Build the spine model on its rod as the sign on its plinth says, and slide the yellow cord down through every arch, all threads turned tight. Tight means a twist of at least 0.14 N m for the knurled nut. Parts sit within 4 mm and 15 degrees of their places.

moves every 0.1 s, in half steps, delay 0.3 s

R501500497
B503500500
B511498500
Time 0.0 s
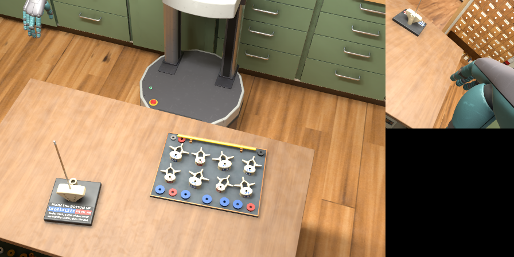C553 R368822611501600499471500404093t515490622i521603619m504605623r487605619l472601598e392780651

B523496500
B534494500
R497504495 B544493500
B551492501
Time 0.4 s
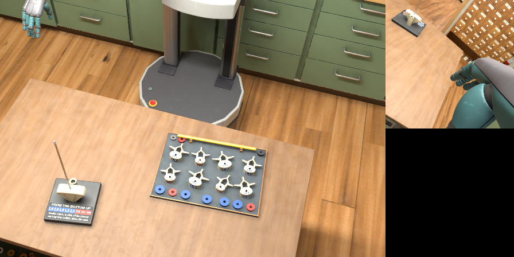C553 R367822609500600499471499404093t515490622i521603619m504605623r487605619l472601598e391780650

B558491501
B562490501
B565490500
B565490500
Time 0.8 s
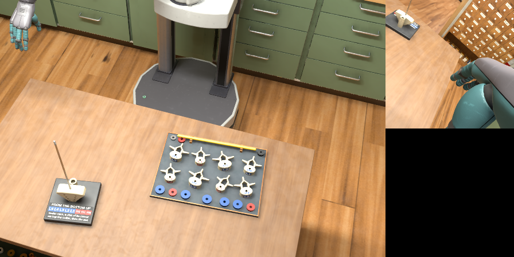C553 R358822591500600499471499404093t515490622i521603619m504605623r487605619l472601598e384780634

B563490500
B558490501
B552492501
B544493500
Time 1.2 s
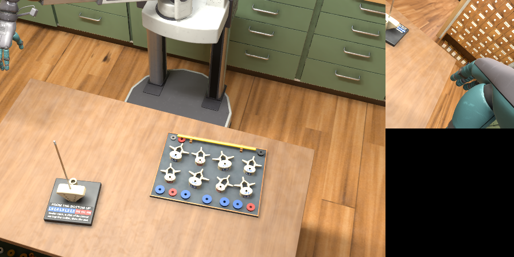C553 R346822566501600499471500404093t515490622i521603619m504605623r487605619l472601598e372780609

B534495500
B523496500
B512498500
hold
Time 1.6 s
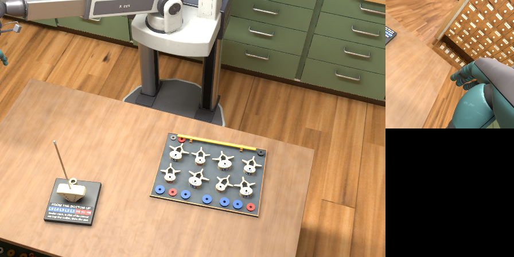C553 R337823547501600500472500404093t515490622i521603619m504605623r487605619l472601598e362780589

hold
hold
hold
hold
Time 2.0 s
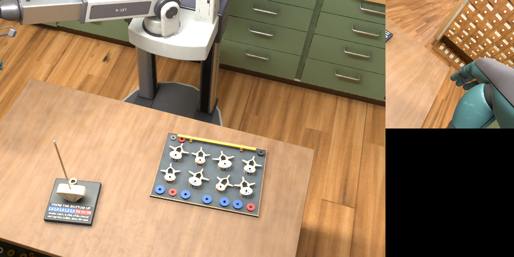C553 R335823543501600500472500404093t515490622i521603619m504605623r487605619l472601598e360780583

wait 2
Rm500498500
Ri498500500m500480500r500490503l500497501
Ri496500500m500457492r500466500l501481506
Ri495500499m502440473r502438482l505453501
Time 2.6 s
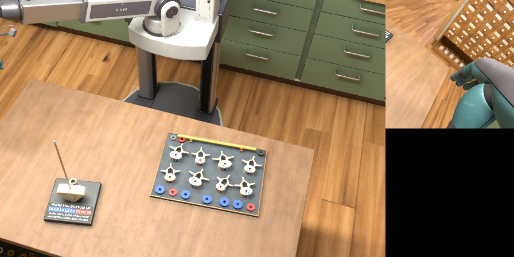C553 R335822543501600499472500404093t515490622i521603619m504605623r487605619l472601598e360780583

Rm502453468r503440465l509438479
Rm502474476r504459459l509451471
Ri499500500r503484472l507474471
Rm501495492l503493484
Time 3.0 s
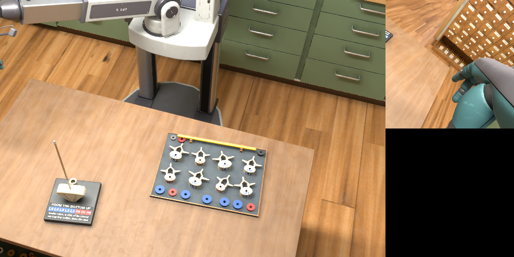C553 R335822543501600499472500404074t515490622i517603619m504554610r487559615l474571604e360780583

Rt500501500r501499495
R510502494t500504500i500496501m500498495
R526506490500502500500t500508500i500493502r500500498l501500499
R547512482499504498500t500510500i500491503
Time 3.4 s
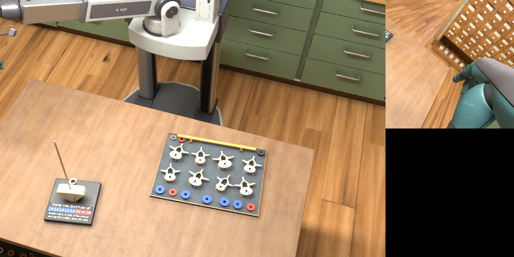C553 R335822543501600499472500404065t515490622i516603619m506537590r491532580l481533573e360780583

R564516475499506498500t500511500i500493502
R582518470499508498500t500511500i500494502
R595522465496512498500t500512500i500493501
R603524462495512496500t500510500i499491501
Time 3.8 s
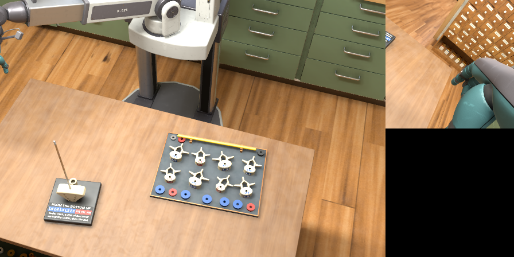C553 R342824541501600499470499405052t515499622i516596621m506536587r491532578l481533571e365781582

R605524461495514496500t500507500i499489501
R605524461496514498500t500505500
R605524461495516496500t500504500i500491501
R603524462497516495500t500504500i500493500
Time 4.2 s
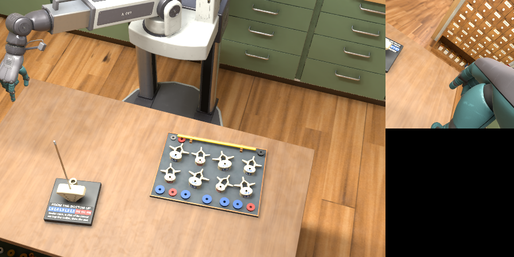C553 R362829533503600497462498408035t515512622i515587622m506536587r491532578l481532571e383786578

R603524462497516495500t500505500i500496500
R603526462495518496500t500499500i500500499
R603526462494518494500t500500499i500499500
R603526462494518494500t500501500
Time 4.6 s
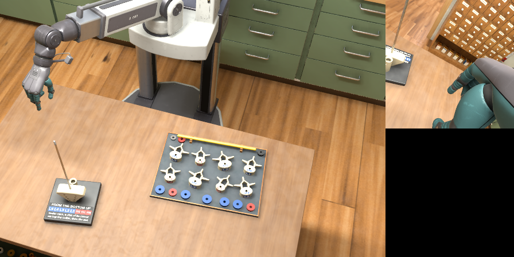C553 R384834525505600494451497413025t515517622i515577623m506536587r491532578l481532571e405791573

R603524462494520494500t500503500
R603524462494520494500t500506499i500492499m500499499r500499499l501500499
R603526462494520494500t500499500i500499500m501500500l501500500
R603526462494520494500t499500500i500501500
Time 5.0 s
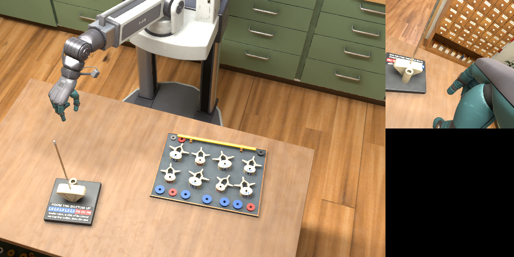C553 R406839517507599489440496420023t515518622i515576623m506536587r491532578l481532571e425797568

R603526462494520494500t500499500m500500501
R601526463494520494500
R601526463494520494500
R601526463494518494500
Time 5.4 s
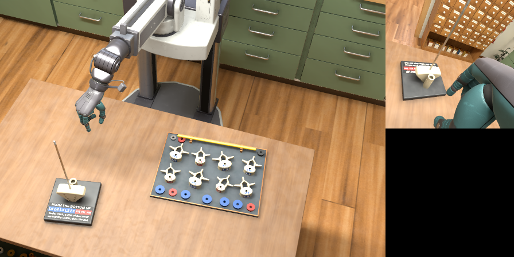C553 R428844509508598484428495431021t515520622i515574623m507536587r492531578l482532571e445802563

R603528462494518494500
R601526463494520494500
R601528463496520493500
R601526463496518493500
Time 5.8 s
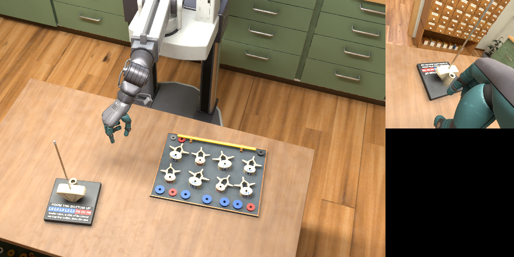C553 R450850501509597479419495442020t515520621i515575623m506536587r492531578l482532571e465807556

R603528462494516494500
R601528463494516494500
R601528463497516495500
R601528463497516495500
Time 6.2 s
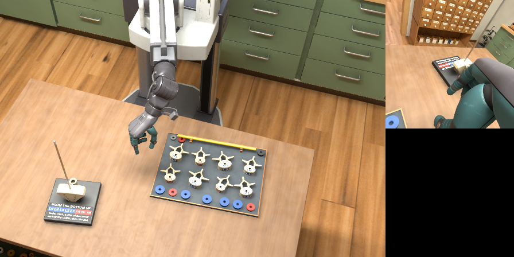C553 R471856493509596475411496454020t515520621i515575623m506536587r492531578l482532571e484811548

R601528463497514495500
R599530464497512495500
R601528463497512495500
R601530463497510495500
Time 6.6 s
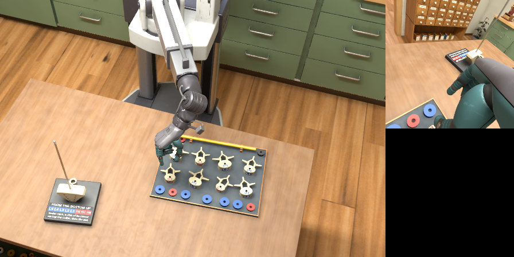C553 R493862485508595471406498465020t515520621i515575623m506536587r492531578l482532571e504816538

R601532463498508497500
R598532463499506498500
R598532463
R598534463499500498500
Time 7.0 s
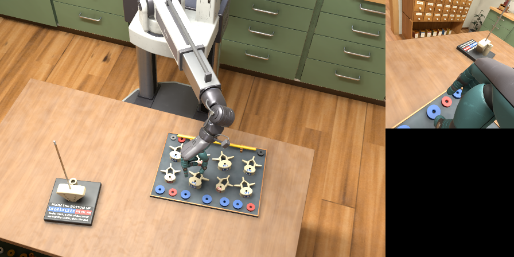C553 R515868477508594468404499473020t515520621i515575623m506536587r492531578l482532571e524822529

R598536465
R588536469
R572534473
R551530480
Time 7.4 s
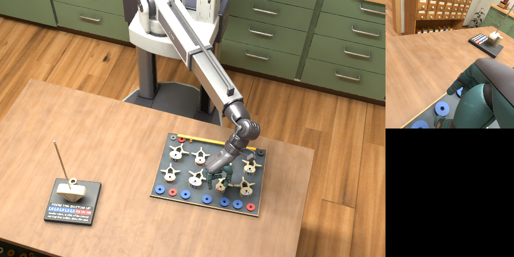C553 R536875470508594467403499476020t515520621i515575623m506536587r492531578l482532571e544828519

R532526487
R517516493
R505506497
hold
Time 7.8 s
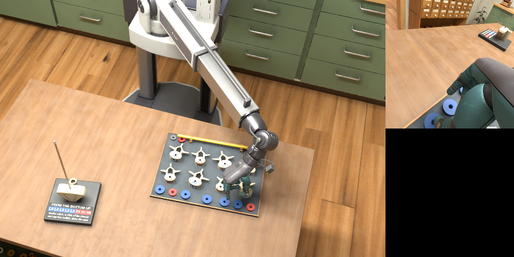C553 R550882464508594467403500475020t515520621i515575623m506536587r492531578l482532571e558834513

hold
hold
hold
R496498498
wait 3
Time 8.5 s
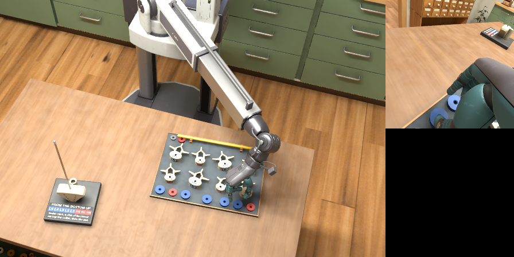C553 R552884464508594467403500475020t515520621i515575623m506536587r492531578l482532571e560836512

R500514500
R501530502
R502544503
R502548503
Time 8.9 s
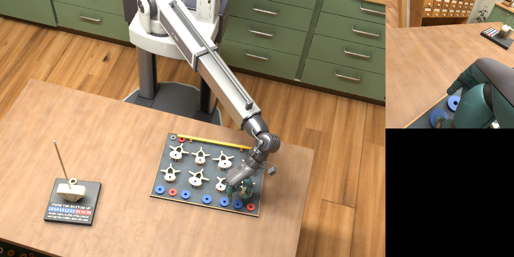C553 R551884464508594467403500475020t515520621i515575623m506536587r492531578l482532571e560836512

R501538502
R500522500
R498512501
hold
